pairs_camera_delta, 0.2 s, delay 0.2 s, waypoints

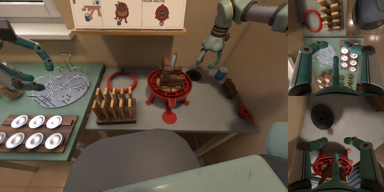R 314 -169 610, 0 63 78, 0 78 -63, 49, tips 0 -33 146, 28 16 147, -28 16 146. L -266 -49 289, 19 39 90, 43 79 -44, 48, tips 0 32 146, 28 -16 147, -28 -16 147. Base. Head -11 51. Camera 523, 0 -62 -78

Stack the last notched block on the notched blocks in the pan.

R: position x=+1 y=+0 z=+4 rotation rx=+0.1 ry=-1.0 rz=-1.0 grip=+1 thumb thumb_x=+0 thumb_y=-1 thumb_z=+0 index index_x=+0 index_y=+0 index_z=+0 middle middle_x=+0 middle_y=+0 middle_z=+0 | L: position x=-1 y=+1 z=-1 rotation rx=+0.1 ry=+0.1 rz=+0.0 grip=-1 thumb thumb_x=+0 thumb_y=+0 thumb_z=+0 index index_x=+0 index_y=+0 index_z=+0 middle middle_x=+0 middle_y=+0 middle_z=-1 | base forward=+0 left=+0 turn_left=+0.0
